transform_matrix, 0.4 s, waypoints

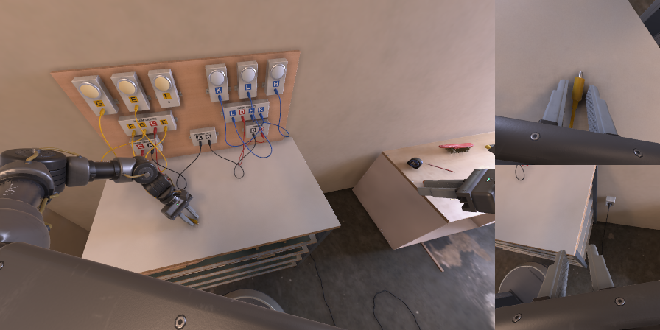R 488 -388 333, 44 48 -76, 74 -67 1, 25. L 391 303 18, -17 -55 -82, -96 30 0, 25. Base. Head 12 50. Camera 126 16 746, 63 14 -77, 21 -98 0
right matrix: 0.504 0.743 0.441 0.488 0.565 -0.670 0.482 -0.388 0.653 0.006 -0.757 0.333; gripper: 0.025
left matrix: -0.241 -0.955 -0.171 0.391 -0.781 0.296 -0.551 0.303 0.577 0.001 -0.817 0.018; gripper: 0.025
base: 0.000 0.000 0.000
head: 0.215 0.873

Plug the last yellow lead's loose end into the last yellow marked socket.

right matrix: 0.505 0.741 0.442 0.487 0.562 -0.671 0.483 -0.388 0.655 0.004 -0.756 0.333
left matrix: -0.247 -0.954 -0.172 0.390 -0.781 0.301 -0.547 0.303 0.573 -0.001 -0.819 0.017; gripper: 0.000
head: 0.211 0.873
